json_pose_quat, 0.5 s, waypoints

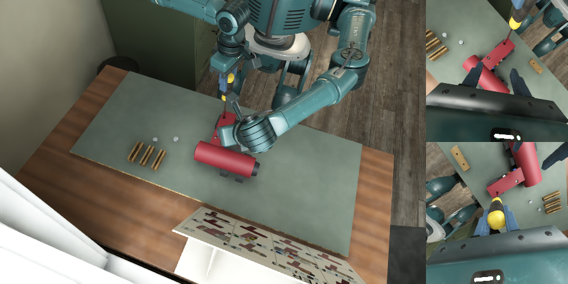R 405 -51 221, 0 1 -100, 96 -27 0, 28. L 518 7 170, -49 -36 -79, -60 80 0, 60. Base. Camera 973 99 839, -51 -16 -85, -36 93 3
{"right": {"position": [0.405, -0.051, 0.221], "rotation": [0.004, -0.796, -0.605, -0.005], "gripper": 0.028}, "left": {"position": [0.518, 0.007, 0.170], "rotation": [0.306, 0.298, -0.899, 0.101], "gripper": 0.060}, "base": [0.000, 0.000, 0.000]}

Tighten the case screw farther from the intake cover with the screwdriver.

{"right": {"position": [0.405, -0.050, 0.219], "rotation": [0.001, -0.997, -0.071, -0.005], "gripper": 0.019}, "left": {"position": [0.519, 0.007, 0.170]}, "base": [0.000, 0.000, 0.001]}
